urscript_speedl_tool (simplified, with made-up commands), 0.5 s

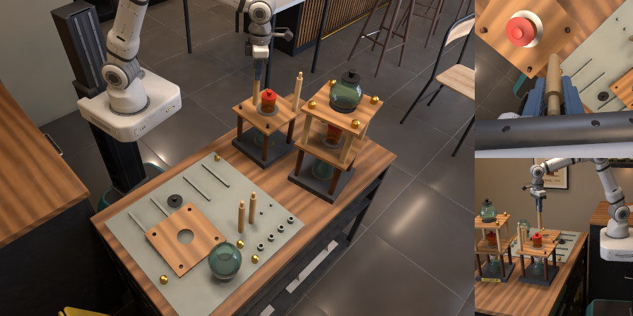R 78 671 1008, 0 100 -1, 4 -1 -100, 21. Camera 1082, 1 73 68, 100 -2 0

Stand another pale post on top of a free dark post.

speedl(in_tool([0.073, -0.215, -0.055, 0.00, 0.00, 0.00]), a=5)
rq_move(255)
